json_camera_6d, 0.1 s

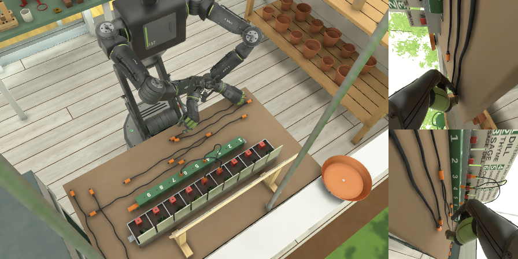R -57 -9 1595, -67 69 27, 54 71 -45, 15, tips 15 26 125, 15 68 125, 7 43 74, -10 40 66, -21 40 59. L 247 -164 1756, 63 -5 78, -59 -68 43, 0, tips 15 -38 123, 15 -61 126, 7 -44 66, -10 -41 58, -21 -40 53. Base. Camera 2206, 3 -53 -85
{"right": {"position": [-0.057, -0.009, 1.595], "rotation": [0.500, 0.153, 0.852, 0.544, 0.710, -0.447], "gripper": 0.015, "thumb": [0.015, 0.026, 0.125], "index": [0.015, 0.068, 0.125], "middle": [0.007, 0.043, 0.074], "ring": [-0.010, 0.040, 0.066], "little": [-0.021, 0.040, 0.059]}, "left": {"position": [0.247, -0.164, 1.756], "rotation": [-0.509, 0.728, 0.460, -0.589, -0.684, 0.431], "gripper": 0.000, "thumb": [0.015, -0.038, 0.123], "index": [0.015, -0.061, 0.126], "middle": [0.007, -0.044, 0.066], "ring": [-0.010, -0.041, 0.058], "little": [-0.021, -0.040, 0.053]}, "base": [0.000, 0.000, 0.000]}

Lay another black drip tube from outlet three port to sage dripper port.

{"right": {"position": [-0.057, -0.009, 1.595], "rotation": [0.501, 0.153, 0.852, 0.544, 0.710, -0.447], "gripper": 0.015, "thumb": [0.015, 0.026, 0.125], "index": [0.015, 0.068, 0.126], "middle": [0.007, 0.043, 0.074], "ring": [-0.010, 0.041, 0.066], "little": [-0.021, 0.040, 0.059]}, "left": {"position": [0.249, -0.169, 1.756], "rotation": [-0.514, 0.723, 0.461, -0.588, -0.689, 0.423], "gripper": 0.000, "thumb": [0.016, -0.054, 0.117], "index": [0.019, -0.041, 0.119], "middle": [0.007, -0.044, 0.063], "ring": [-0.010, -0.042, 0.056], "little": [-0.021, -0.040, 0.052]}, "base": [0.000, 0.000, 0.000]}
